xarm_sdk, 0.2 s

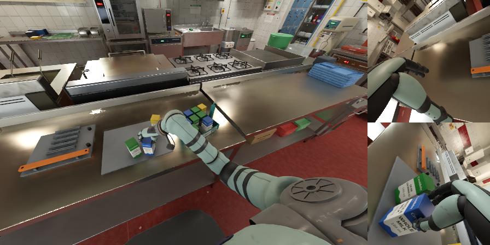R 482 -19 102, 26 11 -96, 40 89 21, 40, tips 14 17 107, 19 69 107, 2 69 109. L 419 504 335, 0 0 -100, -77 -64 0, 81, tips 13 10 103, 18 -89 104, 3 -90 105. Base. Head -22 41. Camera 108 -29 568, 65 -28 -71, -37 -93 3
right.set_servo_cartesian([481.7, -19.0, 101.5, 167.9, 10.6, 153.3])
right.set_gripper_position(417)
right.move_thumb(13.8, 17.2, 106.5)
right.move_index(19.0, 69.4, 106.8)
right.move_middle(1.7, 69.4, 108.6)
left.set_servo_cartesian([419.4, 504.4, 335.0, -179.9, 0.0, -50.2])
left.set_gripper_position(850)
left.move_thumb(12.7, 10.3, 103.3)
left.move_index(17.8, -89.0, 104.3)
left.move_middle(3.4, -89.5, 105.2)
base.move(0.0, 0.0, 0.0)
head.move(-22.0, 41.0)

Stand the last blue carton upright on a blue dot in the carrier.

right.set_servo_cartesian([482.0, -19.2, 100.8, 167.9, 10.6, 153.3])
right.set_gripper_position(259)
right.move_thumb(12.9, 31.0, 104.2)
right.move_index(18.8, 62.5, 106.4)
right.move_middle(2.0, 63.1, 108.0)
left.set_servo_cartesian([419.7, 504.2, 334.9, -179.9, 0.1, -50.2])
base.move(0.0, -0.1, 0.0)
head.move(-21.8, 41.0)
